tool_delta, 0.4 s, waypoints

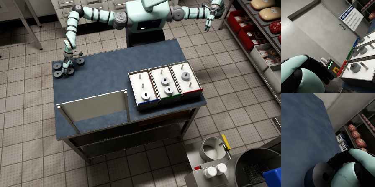R -508 1202 883, 0 100 0, -50 0 -86, 59, tips 13 5 105, 17 76 106, 3 78 105. L 439 958 1051, -13 90 -42, 29 44 85, 24, tips 12 -21 105, 18 -57 105, 4 -57 105. Base. Camera 2075, 0 87 50, 100 0 0

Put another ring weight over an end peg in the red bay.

R500500502500500500507t500494499i500502499m500501499 L500500500500500500499t500499500i500500500m500501500 B500500500
